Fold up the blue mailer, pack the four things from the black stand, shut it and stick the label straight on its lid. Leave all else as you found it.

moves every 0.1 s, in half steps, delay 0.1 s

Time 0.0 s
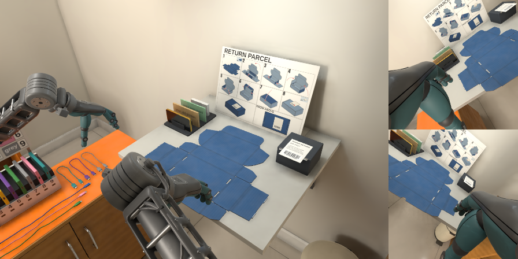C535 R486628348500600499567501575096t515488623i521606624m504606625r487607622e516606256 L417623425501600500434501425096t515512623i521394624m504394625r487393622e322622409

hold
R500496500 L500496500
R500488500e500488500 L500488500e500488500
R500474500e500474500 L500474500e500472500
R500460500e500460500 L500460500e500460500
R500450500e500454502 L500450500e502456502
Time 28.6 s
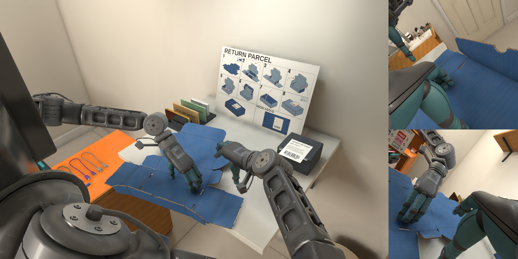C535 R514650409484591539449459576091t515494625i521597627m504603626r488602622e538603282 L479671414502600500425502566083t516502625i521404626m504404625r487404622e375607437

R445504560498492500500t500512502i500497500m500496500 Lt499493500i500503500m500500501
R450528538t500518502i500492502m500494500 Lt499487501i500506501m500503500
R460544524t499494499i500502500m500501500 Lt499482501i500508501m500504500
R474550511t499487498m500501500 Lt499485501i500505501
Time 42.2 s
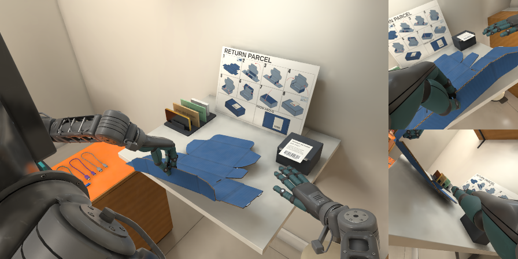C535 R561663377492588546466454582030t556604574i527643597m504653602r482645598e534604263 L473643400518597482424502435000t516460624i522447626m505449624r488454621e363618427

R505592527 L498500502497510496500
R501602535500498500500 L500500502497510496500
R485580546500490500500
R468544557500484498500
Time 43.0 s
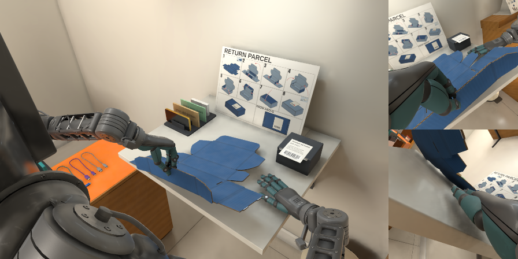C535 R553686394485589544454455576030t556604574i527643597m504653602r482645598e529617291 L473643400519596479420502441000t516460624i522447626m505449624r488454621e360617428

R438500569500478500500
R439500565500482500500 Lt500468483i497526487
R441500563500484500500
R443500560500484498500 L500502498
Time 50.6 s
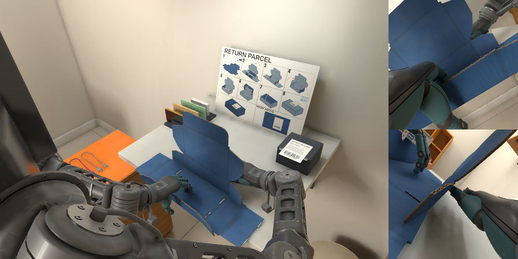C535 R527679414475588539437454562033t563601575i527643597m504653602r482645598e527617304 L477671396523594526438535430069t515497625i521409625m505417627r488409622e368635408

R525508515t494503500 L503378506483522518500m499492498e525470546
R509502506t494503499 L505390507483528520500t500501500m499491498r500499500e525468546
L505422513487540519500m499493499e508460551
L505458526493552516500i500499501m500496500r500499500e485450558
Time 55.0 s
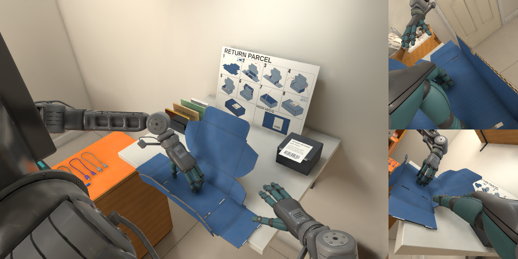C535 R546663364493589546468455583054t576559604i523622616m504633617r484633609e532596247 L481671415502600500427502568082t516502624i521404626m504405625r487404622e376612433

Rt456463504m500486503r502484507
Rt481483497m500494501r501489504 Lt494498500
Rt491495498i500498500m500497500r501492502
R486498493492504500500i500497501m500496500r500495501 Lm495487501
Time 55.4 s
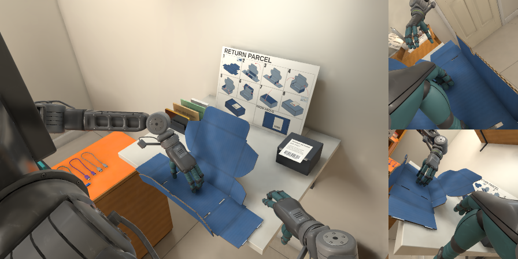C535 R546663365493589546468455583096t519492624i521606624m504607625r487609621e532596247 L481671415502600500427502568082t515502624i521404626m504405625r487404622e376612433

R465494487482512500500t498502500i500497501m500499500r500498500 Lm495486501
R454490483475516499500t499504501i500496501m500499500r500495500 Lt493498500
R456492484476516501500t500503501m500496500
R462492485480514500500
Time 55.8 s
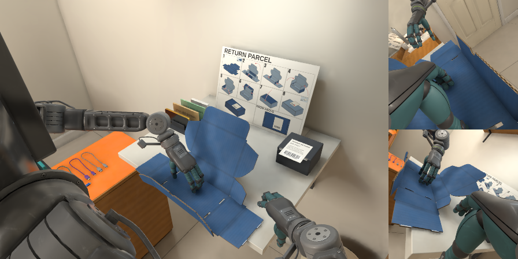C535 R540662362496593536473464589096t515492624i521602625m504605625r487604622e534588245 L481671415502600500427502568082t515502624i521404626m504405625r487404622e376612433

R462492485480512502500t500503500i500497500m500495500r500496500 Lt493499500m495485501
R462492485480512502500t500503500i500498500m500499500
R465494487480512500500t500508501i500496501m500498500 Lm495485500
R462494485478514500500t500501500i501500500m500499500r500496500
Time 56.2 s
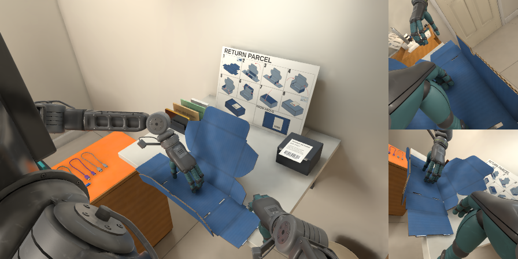C535 R532661359498597523482477596088t515496625i521598626m504600625r488599621e535581245 L481671415502600500427502568082t515501625i521404626m504405625r487404622e376612433

R454494483474518501500t500505500i500497500m500497500r500497500e503498506 Lm495485500
R447494482471520500500t500502499m500495500r500495500 Lt494500499m496487500
R445494480477520498500i500497499m500495500r500497500 Lt498498500i500502500m500498500
R442502477486520501500t500502500i500497500m500495501r500497500 Lt499493501i500504501m501503501
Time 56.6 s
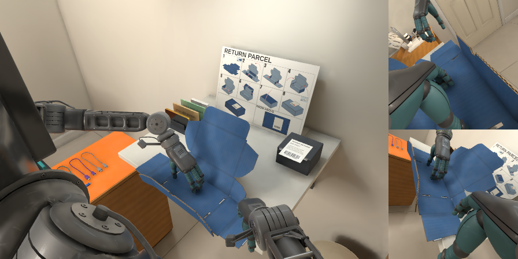C535 R523660356500600506493494600080t515501625i521595626m504597625r488595621e536581245 L481671415502600500427501568083t515502625i521404626m503403625r487404622e376612433

R437514470500522500500i500501500m500499500r500498500 Lt499492501i500505501m501504501
R433522468514522497500t500507500i500498500m500498500 Lt499493501i500502500m500502501
R439526469524518497500t500501500i500499500m500500499
R450526473530514496500t500507500i500495500m500498500 Lt498494501
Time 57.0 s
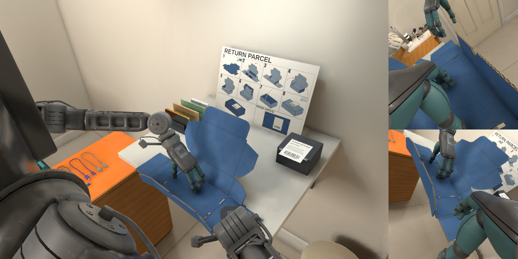C535 R511662351502600504508496600075t515504625i521594626m504593625r488592621e534583243 L481671415501600500427501568083t517503625i521406626m505404625r487404622e377612433

R456528474530512496500t500497500i500499500e474518471 Lt498495500i499501500
R455528476532510496500i500499500e470528471 Lt498496500i499500500
R455536487528510497500e468548480 Lm499500501
R456546503524508497500t500499500i500499500m500499500r500499500
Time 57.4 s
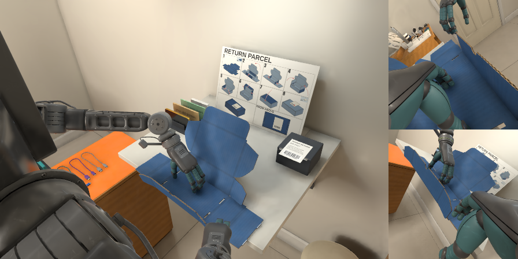C535 R501667347505597524517475595071t515505625i521591625m504591625r488591621e529586237 L481671415501600500427501568083t517504624i521406625m505405624r487404622e377612433

R473542520516508499500 Lt498496501i500499500
R495528527508508498500t500502500i500498500m500498500r500497500
R512510538506516499500t500504500i500498500m501501500
R516500548504526499500t500510500i500495500m502500500r500496500 Lt498496500
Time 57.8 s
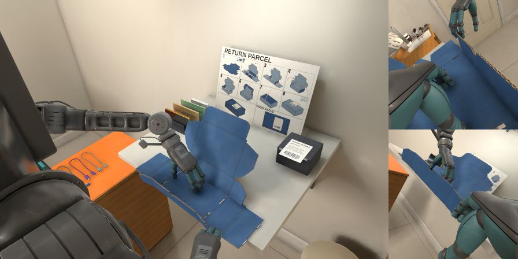C535 R497674349509593536523463590069t515504625i521590625m502586625r488590621e523598237 L482671414502600500427501568083t517505624i521407625m504405624r487404622e377612433

R512492553502534500500t500515500i500492500m502498500
R508488551500538500500t500516499i500490500m502496500r500495500
R506484550496546501500t500512499i500491500m501494500 Lt498497501
R498482551491552504500t500496500i500498500m500498500e447600574
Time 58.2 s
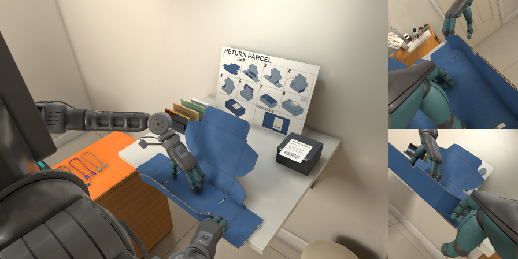C535 R500673360517592536542461582049t515518624i521581625m504583625r488586621e518611243 L481671415501600500427501568084t517504624i522406625m505404624r487404622e377612433

R486480554484552511500i500502500m500498500r500496500e442598591
R483476550481546518500t500495500i500502500m500497500r500494500e442586599
R480476545480538520500e446570598
R479478541478532523500t500502500i500498500r500498500e452554599
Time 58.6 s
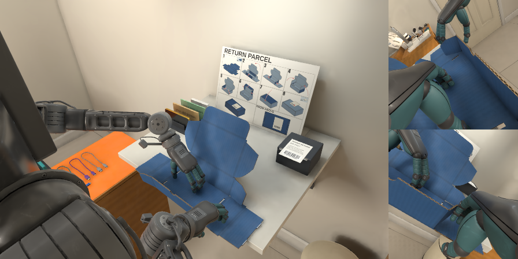C535 R499669370520596521571471565048t515516624i521578625m504579625r488580621e507630259 L481671415501600500427501568083t517504624i522406625m505405624r487404622e377612433

R477480539480522522500i500499500m500500501r500496500
R477484537484512522500t500506500i500496500m500499500r500494500
R479492527489504514500t500511498i500494499m500497499
R481496518493500507500t501515498i500491499m500495499r500496500
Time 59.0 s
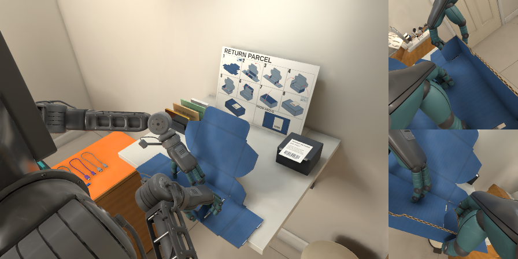C535 R494666378507600505584491554044t515518624i521576625m504578626r488575621e498639277 L481671415501600500427501568083t517504624i522406625m505405624r487404622e377612433

R484498511499496504500t501512498
R488500511500494502500t503511498i500494499m500497500
R489502508500492502500t503512497i500492498m500495499r500498500
R489502508500492500500i500492498m500494499r500495500
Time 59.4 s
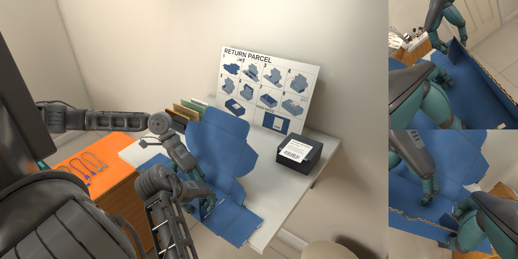C535 R491665381503600502583496555027t514529623i520569625m504573624r488571621e496640281 L481671415501600500427501568083t517504624i522406625m505405624r487404622e377612433

R489502506500492500500i500493499r500495500
R491502504500490500500t503508498i500495499m500496500r500495500
R493500504i500495499
Rt503507499m500498500r500497500
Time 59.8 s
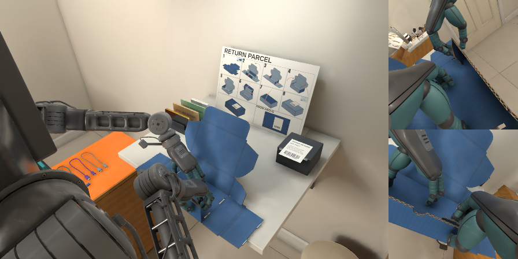C535 R489666382503600502580497560015t514535621i520562623m504567624r488566621e497640282 L481671415501600500427501568083t517504624i522406625m505405624r487404622e377612433

R498484500t503507499i500496500m500498500r500497500
R502462500i500497500m500498500
R509450496t501502499i500499500m500499500r500501500
R515450491t498500499r500501500
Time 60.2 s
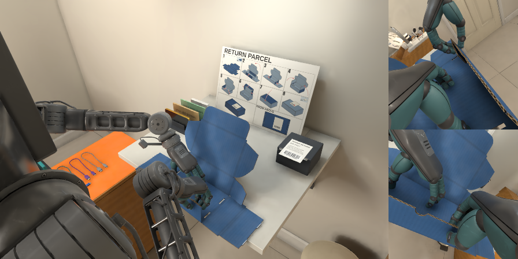C535 R489662382503600502579497561009t516538622i520559624m504564624r488562621e497640283 L481671415501600500427501568083t517504624i522406625m505405624r487404622e377612433

R520460486500498500500t498497500i500502500m500502500r500503500e522492500
R521468484500494500500t498493501i500505500m500504500r500506500
R516480487t500490502i500507501m500504501r500506500
Rt500491502i500507501m500504501r500505500
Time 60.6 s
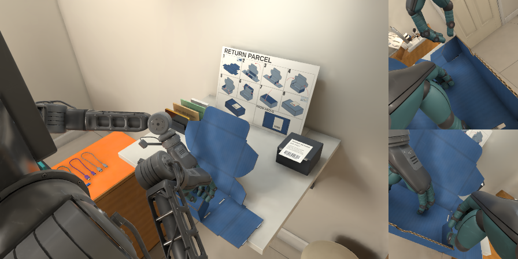C535 R493654381503600503578496563013t514535622i520561623m504565624r488566621e501638283 L481671415501600500427501568083t517504624i522406625m505405624r487404622e377612433

R499500496t501493502i500505501
Rt501495501i501504501m500502501
hold
hold
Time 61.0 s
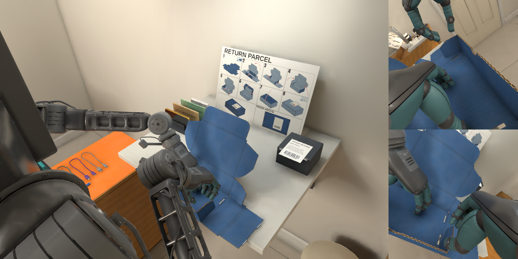C535 R494652380503600503577496563028t515526624i521568625m504569625r488570622e502638283 L481671415501600500427501568083t517504624i522406625m505405624r487404622e377612433

R497502496
R495504497
hold
hold
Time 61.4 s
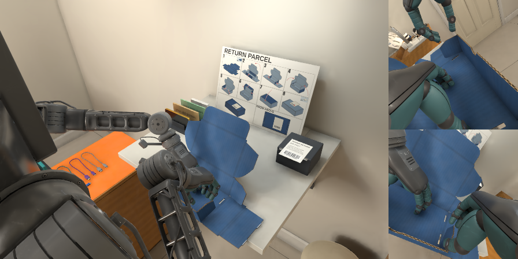C535 R493653380503600503577496563030t515524624i521570625m504570625r488571622e502638283 L481671415501600500427501568083t517504624i522406625m505405624r487404622e377612433

hold
R520500490502476500500t500497500i500503500m500502500r500502500
R544502483502450498500t500494500i500506500m500506500r500506500
R564504475504430497500m500505500r500505500
R567506477506420499500t500494500i500505500m500505500r500505500
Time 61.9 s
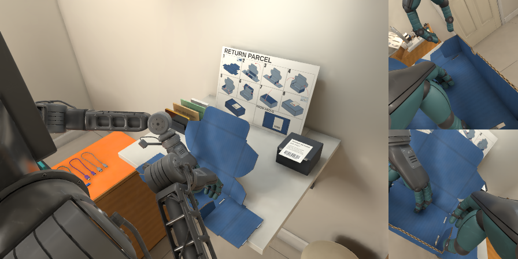C535 R497653379503600503566495575035t515522624i521572625m504572625r488573622e507635276 L481671415501600500427501568083t517503624i522406625m505404624r487404622e377612433

R570506474506416499500t500495500i500504500m500504500r500504500e595388404
R573506475506416499500t500494501i500505501m500505500r500505500
R576508481504422501500t500495501i500505501m500505500r500505500
R577510489503432504500t500495500i500505500m500505500r500505500
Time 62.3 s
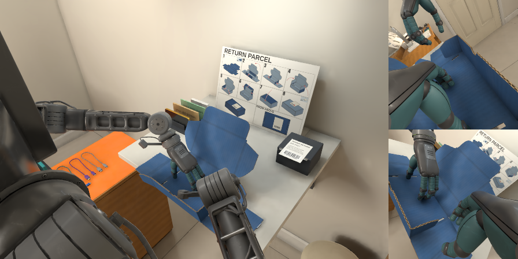C535 R511655375501600507515493599048t515515624i521578625m504578625r488579622e525614258 L481671415501600500427501568083t517504624i522406625m505405624r487404622e377612433

R578514503499452506500t500496500i500504500m500504500r500505500
R578520513496468509500t500495500i500504500m500505500r500505500
R578526523490478512500t500495500i500505500m500505500r500505500
R579528527489484514500t500495500i500505500m500505500r500505500
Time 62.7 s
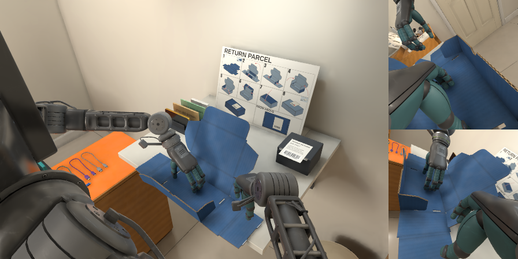C535 R527657375494600506479493598060t515509625i521584626m504584625r488585622e533605259 L481671415501600500427501568083t517504624i522406625m505405624r487404622e377612433

R573530530488486513500t500495500i500505500m500504500r500504500
R560532533488488511500m500503500r500503500
R522532539491492508500
R483532540497496505500
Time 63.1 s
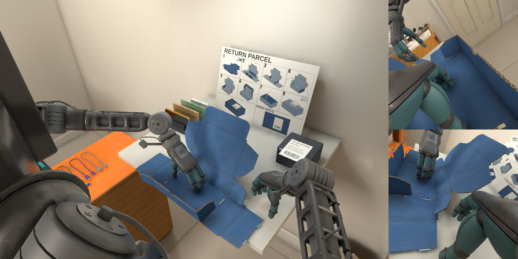C535 R541663381485599497469499595071t515504625i521590626m504590625r488590622e534609275 L481671415501600500427501568083t517504624i522406625m505405624r487404622e377612433

R461526520509498502500
R460514496519500504500i500502500
R462506471523496504500t500504500i499500500m500499500
R458504463525490501500t500502500i500498500r500498500
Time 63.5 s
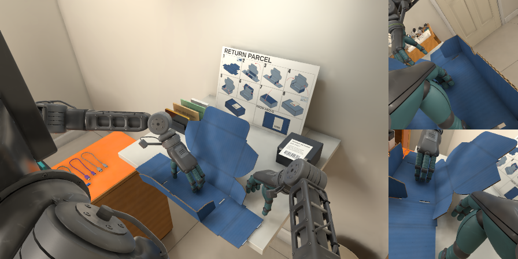C535 R536668386481598501467493594073t515503625i521591626m504590625r488591622e532613278 L481671415501600500427501568083t518503624i522406625m505404624r487404622e377612433

R451504467522484498500t500504500i500499500m500498500
R444504474521478494500t500509500i500496500m500496500r500496500
R442502487521472494500t501515499i500493500m500495499
R440500497522472496500t501512500m500495500r500497500
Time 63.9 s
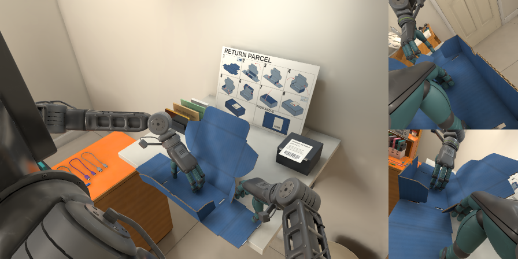C535 R527668381482597515457479588066t515508625i521589626m504588625r488589622e529614268 L481671415501600500427501568083t517504624i522406625m505405624r487404622e377612433

R440498506518480497500t500510499i500493499m500495499
R440500508512490500500t499490500i500502499m500501500
R443500509506502501500m500503500
R448500514502514500500i500504500m500505501
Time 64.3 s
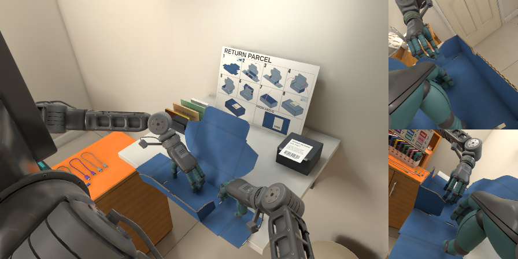C535 R515668382482595525445469578048t516519624i521581625m504582625r488586622e526617266 L481671415501600500427501568083t517504624i522406625m505405624r487404622e377612433

R454500525495526497500t500496500m501504501
R460502536489534494500
R472502544482534493500
R480502545480530492500m500499500
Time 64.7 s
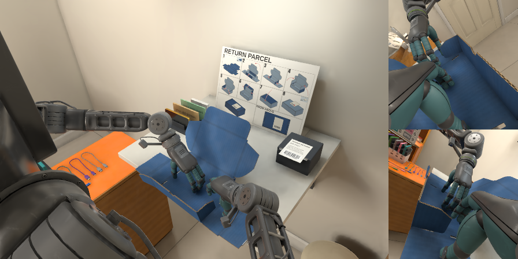C535 R506668387488596524457473586063t515508624i521586625m504587626r488585622e524619267 L481671415501600500427501568083t517504624i522406625m505405624r487404622e377612433

R490504543478528492500
R494504534480522494500r500502500
R500496498498502498500
R504486456517482505500
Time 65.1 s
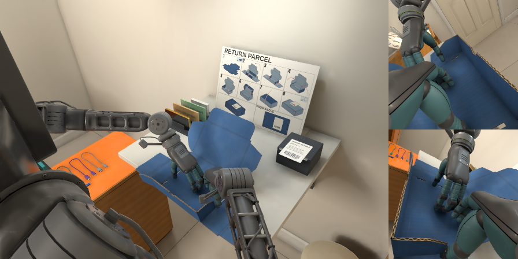C535 R504669396496599512474488596063t515508624i521585625m504586626r488585622e522624278 L481671415501600500427501568084t517504624i522406625m505404624r487404622e377612433

R512472428526468509500
R516456427524464509500t500499500i500501500r500501500
R518438446516464507500
R511436463502464502500t500497500i500503500m500503499r500503500
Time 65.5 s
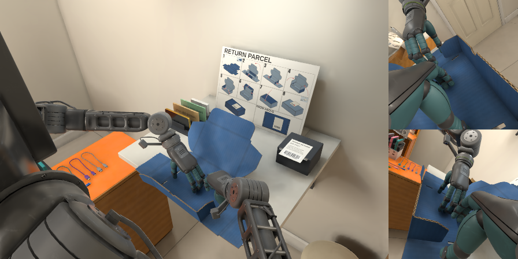C535 R506663386489596524458474587063t515508624i521586625m504586626r488587622e526616266 L481671415501600500427501568084t517504624i522406625m505405624r487404622e377612433

R497448496486464489500
R482466524471466477500t500496500i500504500m500504500r500504500
R477478537466472474500r500502500
R480484531471478475500
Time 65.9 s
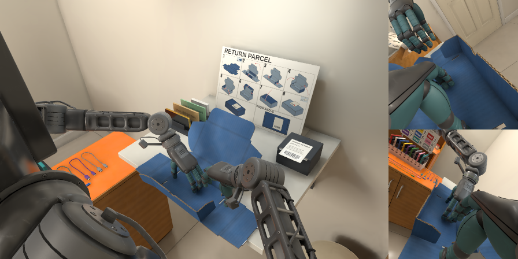C535 R506653384490599514437483576069t515505624i521589625m504589625r488590622e532612272 L481671415501600500427501568084t517504624i522406625m505405624r487404622e377612433

R489492514481486485500
hold
R499502496
hold
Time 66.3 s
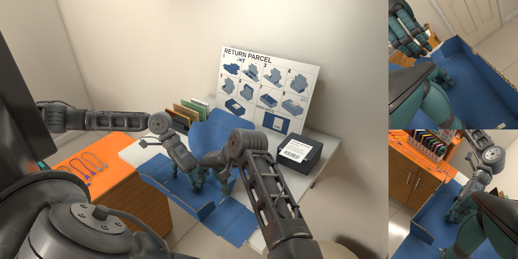C535 R504650388501600499428501569072t515503624i521590625m504590626r488591622e534611286 L481671415501600500427501568084t517504624i522406625m505404624r487404622e377612433

L487532498i499499500
L484504499
L480470502t498499500i500501500m500501501r500501500
L478424504501502504500t499496501i500504501m501504501
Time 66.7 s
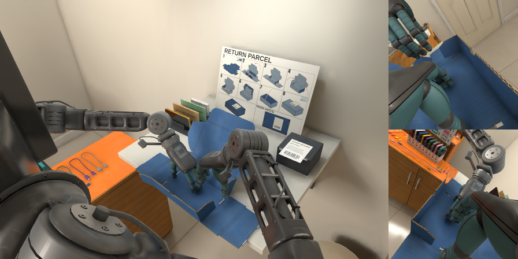C535 R504651388501600499428501570072t515503624i521590625m504590626r488591622e534611286 L480671415500600500427500568083t516502625i521405625m503403625r487404622e376612434

R495502505 L478392511502500502500t500490501i500508501m500505500r500502500
R478510525 L462404516507488505500t500485501i500510501m500505500
R457522541 L439434522512472508500t500500499i500499499m500502500r500503500
R443536550 L412464532518454511500t500504499i500498499m500501500r500502500
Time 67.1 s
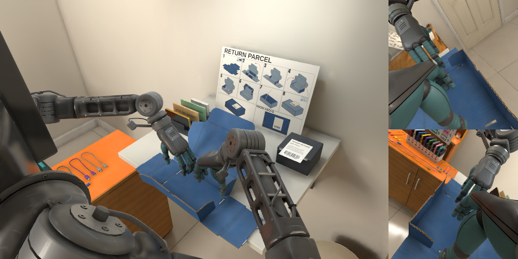C535 R501652390501600499428501569072t515503624i521590625m504590626r488591622e533612287 L473652417498600504424496564064t515491626i521414626m504409625r488406622e370605438

R447550549 L396484541523440514500t500507499i500496499r500502500
R466560533 L392498544519434513500i500499500
R483568516 L394506543512434508500i500499500
R495570505 L401518544498434492500
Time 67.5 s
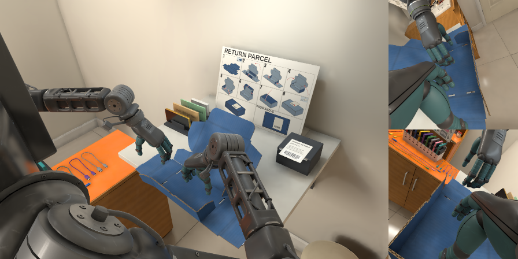C535 R492662399501600499428501569072t515503624i521591625m504590626r488591622e528617297 L452649425486598514405483527073t515497625i521410625m504409625r488408622e351597439

R494566503 L408530539488436478500
R496554503 L423538515486448468500
R498544502 L443540489493462465500
R504540497 L459540469500474467500
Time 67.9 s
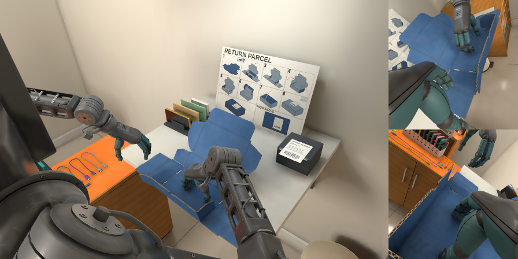C535 R491672400500600500428500569072t516502624i521590625m505588625r488591622e524621297 L435654430498600503401499488073t515498625i521409625m504409625r488408622e327584431

Rm499504501 L468536461500482471500
Rm498505501 L474532460503486475500
R504540491t497503500 L478528460506488478500
Rt497504500i498502500m497506501 L480528461506488478500
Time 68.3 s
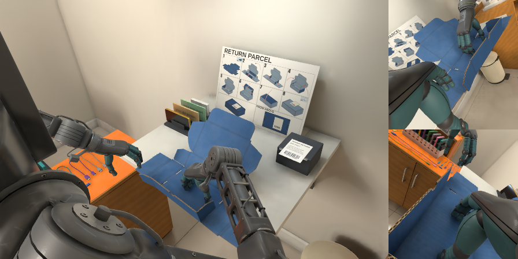C535 R491672401500600500428500569073t517500624i522590625m505588624r488591622e524621298 L430662423517598506405518475073t515498625i521409625m504409625r488408622e319577426

Rt496504501 L484532460506490478500e484528479
Rt496504501m498506502 L493544456504490479500
Rt495505501i498502501m498506502 L506552458504490481500t500499500i500502500m500501500r500501500
Rm498507502 L520542478504490487500t500494500i500504500m500502500
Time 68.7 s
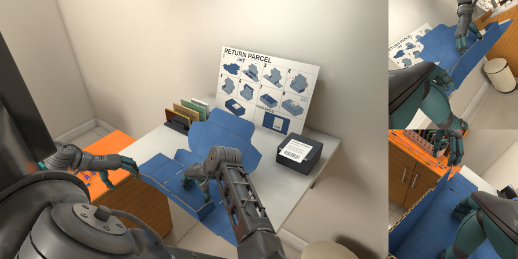C535 R491672401500600500428500569073t517501624i522590625m504589624r488591622e524621298 L429669415531595510410532469073t515498625i521409625m504409625r488408622e317582422

L531522504503490493500t500499500i500501500m500501500r500503500
Rt495505501i498502500m499507502 L539504521503484495500t500494500i500504500m501502500
Rt494505500m499507501 L542494528503476495500t500490500i500507500m500504500r500504500
Ri498504499 L544488526504470497500t500484499i500511500m500506500
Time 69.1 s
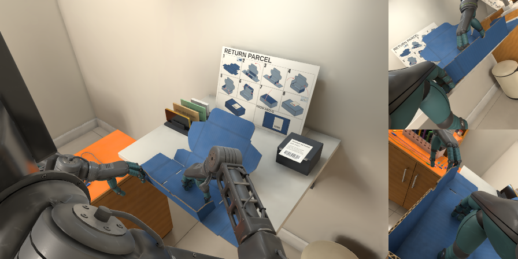C535 R491672400500600500428500569073t517502625i521590626m504589625r488591622e524621298 L436673416535592516416538462065t515493625i521413625m504412625r488411622e318596417

Rt497505500i499501500m500502501 L547486519500464500500t500489499m500505500r500505500
Rt498510500i500497500m500499500 L552484506497458505500t500504500i500498500m500501500
Rt498511500i500495500 L555482497492456510500t500505500i500498500m500502500r500506500
Rt498510500i500497500 L555478487485456517500m500502500r500504500
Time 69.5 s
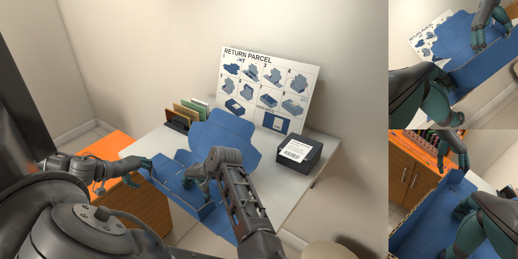C535 R491672401500600500428500569074t517501624i521591626m505589625r488591622e524621298 L446670419529593523429537440050t515484624i521421625m504418625r488416622e325611413

Rt498508501 L550474484480460520500t500498500i500502500m500505500r500505500
Rt498507501m500501501 L547474481478466521500m499500500
R502540489t497506501i499498501 L541478482477472519500t500492500i500504500m500501500r500505500e598556481
Rt497505501 L539484478479482516500t500487498i500507499m500503499r500504500e587540487
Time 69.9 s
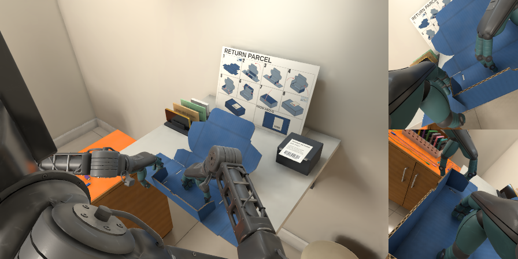C535 R491672401500600500428500569074t518500624i522591625m505588624r488591622e524621298 L455666416511598515444519419048t516484624i521422625m504421625r488422622e343629406

Ri499499500 L532488477482490514500r500505500e571526490
Rt497504500 L522494479487498509500t501487497i500508499m500505499r500504500
L517496482493502504500t502488498i500507499m500504500
Rm499502501 L513498485496506503500t503488498i500508499m500505500r500504500
